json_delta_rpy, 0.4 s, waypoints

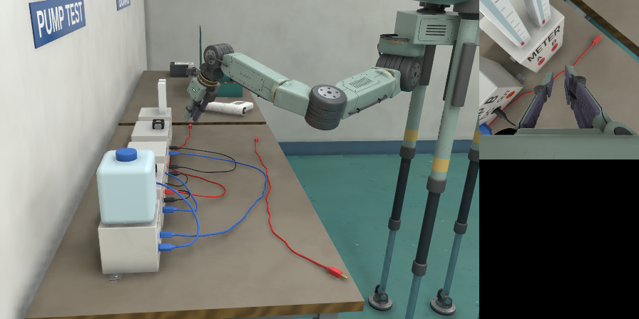R 868 -22 94, 40 -35 -85, -65 -76 0, 20. Base. Camera 668 1424 512, 2 -93 -36, -100 -3 2

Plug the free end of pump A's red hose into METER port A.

{"arm": {"position": {"x": 14.5, "y": -91.2, "z": 3.2}, "rotation": {"roll": 6.7, "pitch": 7.8, "yaw": -23.6}}, "base": {"forward": 0.2, "left": 0.0, "turn_left": 0.0}}
